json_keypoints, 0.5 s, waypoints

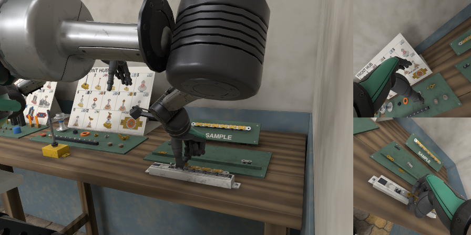R 405 -309 36, 0 0 -100, 100 -2 0, 1, tips 17 34 107, 19 56 108, 7 44 66, -10 42 58, -21 41 53. L 589 24 223, 0 0 -100, -100 0 0, 96, tips 15 12 123, 21 -106 124, 4 -106 125, -13 -107 122, -28 -104 102. Base. Camera -210 -598 370, 86 43 -28, 43 -90 -6
{"right": {"points": [405.8, -309.5, 155.9, 394.7, -309.0, 36.0, 415.9, -309.4, 35.9], "thumb": [17.4, 34.1, 106.5], "index": [19.0, 56.3, 107.6], "middle": [6.5, 44.4, 65.6], "ring": [-10.0, 42.3, 58.0], "little": [-21.3, 41.3, 52.7]}, "left": {"points": [589.4, 24.5, 343.0, 531.4, 24.5, 223.0, 647.4, 24.5, 222.9], "thumb": [15.0, 12.0, 123.1], "index": [21.1, -105.7, 124.2], "middle": [3.9, -106.2, 125.3], "ring": [-12.6, -106.9, 121.5], "little": [-28.1, -104.4, 102.2]}, "base": [0.0, 0.0, 0.000]}

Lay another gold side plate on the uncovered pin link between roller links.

{"right": {"points": [405.9, -309.2, 150.9, 395.4, -308.5, 30.9, 415.4, -309.2, 30.8], "thumb": [17.5, 37.2, 105.2], "index": [19.5, 53.3, 106.0], "middle": [6.5, 44.4, 65.8], "ring": [-10.2, 42.7, 57.6], "little": [-21.6, 41.2, 52.3]}, "left": {"points": [589.4, 24.3, 343.0, 531.3, 24.3, 223.0, 647.3, 24.4, 222.9]}, "base": [-0.1, 0.0, 0.000]}
